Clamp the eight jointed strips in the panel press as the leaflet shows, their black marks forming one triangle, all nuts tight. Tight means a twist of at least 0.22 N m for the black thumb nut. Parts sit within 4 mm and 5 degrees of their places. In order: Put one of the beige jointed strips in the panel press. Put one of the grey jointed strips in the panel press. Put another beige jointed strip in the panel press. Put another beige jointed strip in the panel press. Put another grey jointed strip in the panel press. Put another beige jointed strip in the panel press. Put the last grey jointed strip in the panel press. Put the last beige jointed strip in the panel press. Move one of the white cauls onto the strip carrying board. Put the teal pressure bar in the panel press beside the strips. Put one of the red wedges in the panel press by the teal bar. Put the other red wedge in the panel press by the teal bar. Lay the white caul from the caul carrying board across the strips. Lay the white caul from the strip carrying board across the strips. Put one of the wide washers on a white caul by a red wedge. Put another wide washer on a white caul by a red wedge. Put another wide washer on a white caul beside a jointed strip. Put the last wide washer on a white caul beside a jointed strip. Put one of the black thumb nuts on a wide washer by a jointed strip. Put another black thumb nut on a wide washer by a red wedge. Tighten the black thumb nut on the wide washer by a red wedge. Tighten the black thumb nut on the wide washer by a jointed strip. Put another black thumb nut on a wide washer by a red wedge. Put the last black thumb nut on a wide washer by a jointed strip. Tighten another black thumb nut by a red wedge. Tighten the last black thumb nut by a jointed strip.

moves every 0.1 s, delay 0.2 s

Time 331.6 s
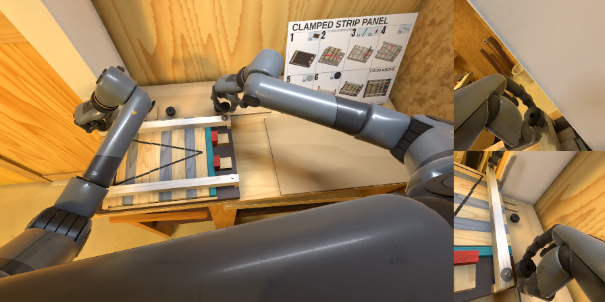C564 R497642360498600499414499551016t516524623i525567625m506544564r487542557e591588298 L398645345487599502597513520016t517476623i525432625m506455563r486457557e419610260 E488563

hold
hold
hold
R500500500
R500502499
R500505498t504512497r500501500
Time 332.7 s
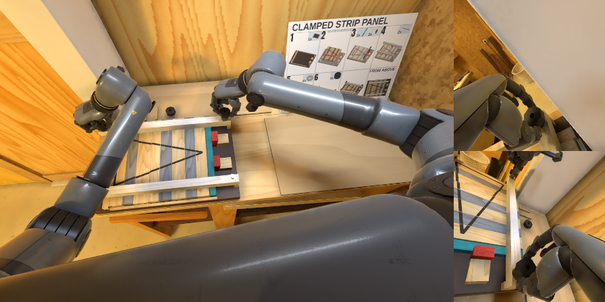C564 R497643356498600499408499540016t518523623i525567625m506545564r486543557e594585299 L398646345487599502597513520016t517476623i525432625m506455563r486457557e420610260 E488563

R500501501
R499501501
R498501500
R498501499
R499501499
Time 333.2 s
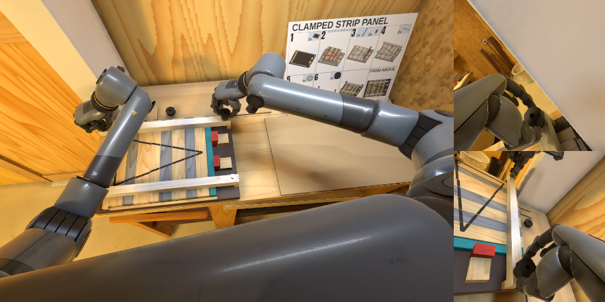C564 R497644356498600499408499540016t518523623i525567625m506545564r486543557e594585298 L398646345487599502597513520016t517476623i525432625m506455563r486457557e420610260 E488563

R500501499
R501501499
hold
R501501501t501512498
hold
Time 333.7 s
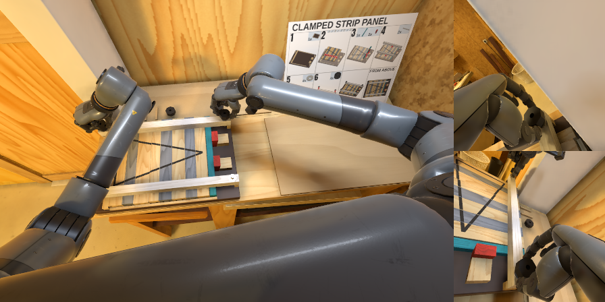C564 R497645356498600499408499540016t518523623i525567625m506545564r486543557e594586298 L398646345487599502597513520016t517476623i525432625m506455563r486457557e420610260 E488563

R500501502
R499502502
R498502501
R498502499
hold
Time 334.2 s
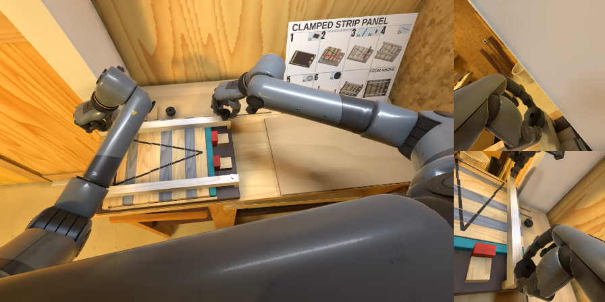C564 R497645356498600499408499540016t517523623i525567625m506545564r486543557e594586298 L398646345487599502597513520016t517476623i525432625m506455563r486457557e420610260 E488563

R500500498
R501501498
hold
R500502499
R500503500
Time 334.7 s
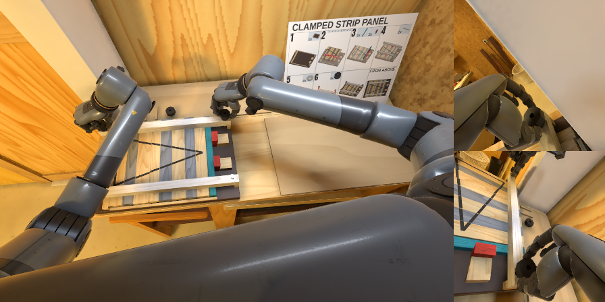C564 R497645356498600499408499540016t516524623i525568625m506545564r486543557e594586298 L398646344487599502597513520016t517476623i525432625m506455563r486457557e420610260 E488563

R500505500
hold
R500500500
hold
hold
L500500500
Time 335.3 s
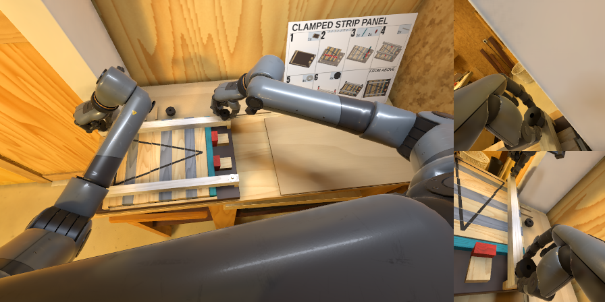C564 R497645356498600499408499540016t516524623i525568625m506545564r486543557e593586298 L398646345487599502597513520016t517476623i525432625m506455563r486457557e420610260 E488563

hold
hold
R500500499500513500500 L499500500500513500500
R501501499500526500500 L498500500500527500500
R501501498500533500500t504512497 L498500499501532500500
R500501499500537500500 L497500500501532500500
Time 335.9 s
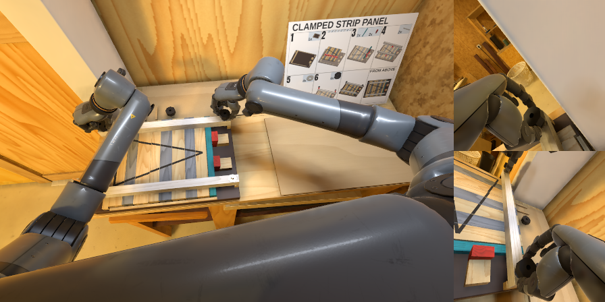C564 R497645356498600499411499547016t516524623i525568625m506545564r486543557e593587297 L398646344487599503598513513016t517476623i525432625m506455563r486457557e418610257 E488563

R500501499500542500500 L498500500500532500500e471493469
R500501499500546499500 L498500500500531500500
R500501499500551499500 L498500501501530500500
R499501498501556499500 L498500501501529500500
R499501498501559499500e440521496 L498500501501528500500
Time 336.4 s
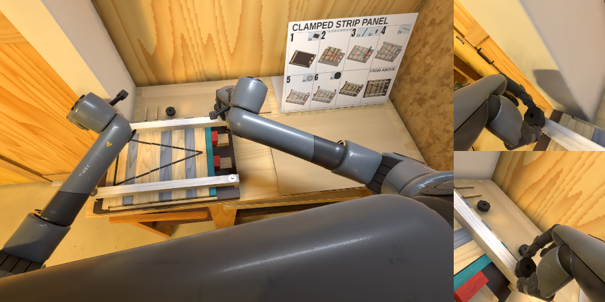C564 R497645356498600500474500596016t517524623i525568625m506545564r486543557e584604286 L397646345491599510586512450016t517476623i525432625m506455563r486457557e404608241 E488563

R498500498501555498500 L498500501501525500500
R498500498500535498500 L499500501500515500500
R499500499500513499500
hold
hold
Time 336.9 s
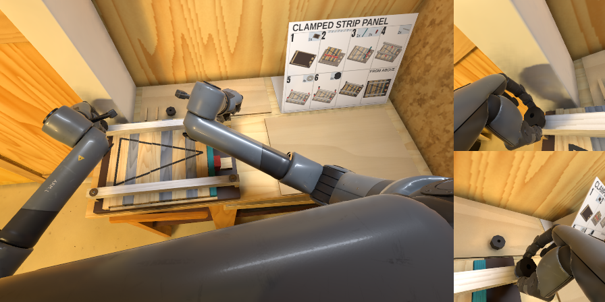C564 R498645356500600501555499583016t517525623i525569625m506545564r486543557e558613283 L397646345496599513559513420016t517476623i525432625m506455563r486457557e394602230 E488563

R499499500 L500499501
R499498500
L500498500
hold
hold
R500497500
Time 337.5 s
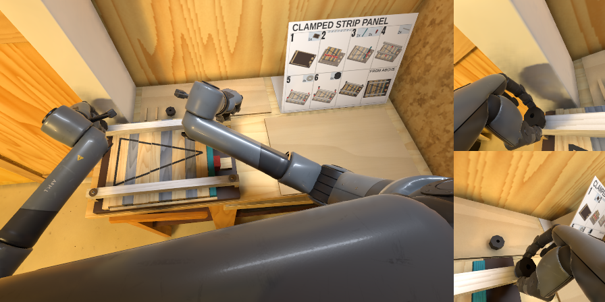C564 R498645355501600501555498583016t517525623i525568625m506545564r486543557e557613283 L397645345496599513559513420016t517476623i525432625m506455563r486457557e394601230 E488563

hold
R499497500
hold
hold
R500499499
hold
hold
hold
R500499499
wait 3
R500498500t502507499i499490498 L500499500501501500500t502491499i499509498
R499497500500497500500t501502500i500497500 L500499500501500500500t501497500i500503500
R499497501500479500500t500499500i500501500 L501499500501492500500t500501500i500499500
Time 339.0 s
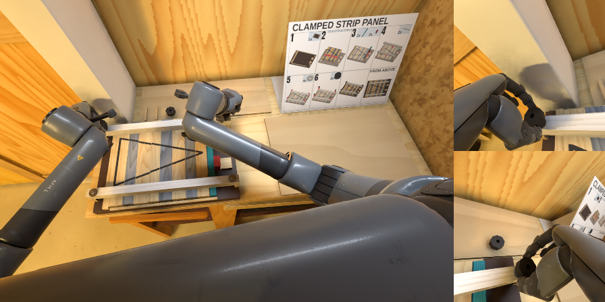C564 R498645355501600502555498583016t517524623i525568625m506545564r486543557e557613283 L397646345496599513559513420016t517476623i525432625m506455563r486457557e394601230 E488563

R500498501500459501500t500499500i500501500 L502499499501483500500i500498500
R503501501499451501500t500498500i500502500e554487500 L503500499501479501500t500501500i500497500
R503501501499450501500t500498500i500502500 L504501499501479502500t501501500i500497500
R502501501499453501500t500497500i500503500 L503501500501479502500t501503500i500497500
R501501501499456501500e538474510 L501502500501479502500
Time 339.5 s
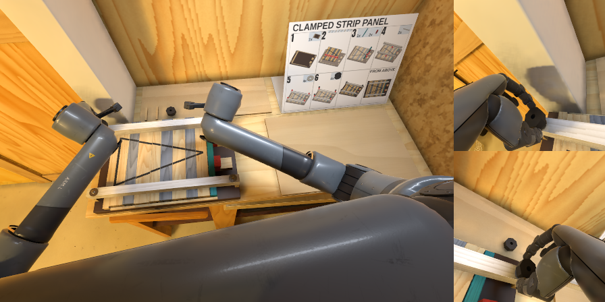C564 R497644356500600501508499600019t517522623i526570625m506545564r486543557e572611284 L397645345493599514574514434020t516479624i526430625m506455563r486457557e399606234 E488563

R500500501500460501500m500499504r500498504 L501502500501479502500t500501500
R500500501500463501500t499503500i499495499m500499511r500497510 L502502499500479502500t500496500i500504500m500501512r500503510
R501500501499467501500t499505500i499494499 L503500500500479502500t500494500i500506500
R502500502499473501500 L503500501500481502500e514502522
R501501502499483501500t500501500i500499500 L502501501500487502500t500497499i500504499m500499502r500500502
